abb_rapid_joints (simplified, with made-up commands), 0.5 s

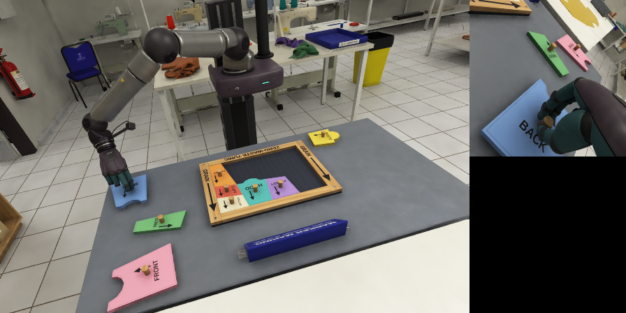R joints 50 77 -40 64 -91 -78 47, 375 -494 875, 10 0 -100, 93 35 9, 7, tips 15 36 124, 23 57 125, 7 60 125, -10 40 62, -21 40 56. Torso joints 783. Base. Camera 1116 -211 1431, -80 11 -59, 22 97 -12
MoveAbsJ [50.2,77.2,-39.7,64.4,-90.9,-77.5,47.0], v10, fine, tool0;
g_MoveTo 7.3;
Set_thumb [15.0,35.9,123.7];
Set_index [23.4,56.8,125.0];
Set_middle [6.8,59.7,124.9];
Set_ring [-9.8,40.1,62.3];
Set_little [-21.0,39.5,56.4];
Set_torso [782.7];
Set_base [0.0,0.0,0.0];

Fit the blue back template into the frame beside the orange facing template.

MoveAbsJ [49.4,74.3,-40.7,66.0,-91.9,-78.8,48.0], v60, fine, tool0;
g_MoveTo 0.0;
Set_thumb [16.1,43.0,121.9];
Set_index [22.8,54.3,124.3];
Set_middle [5.8,55.7,123.9];
Set_ring [-9.7,41.8,58.4];
Set_little [-21.3,41.0,53.2];
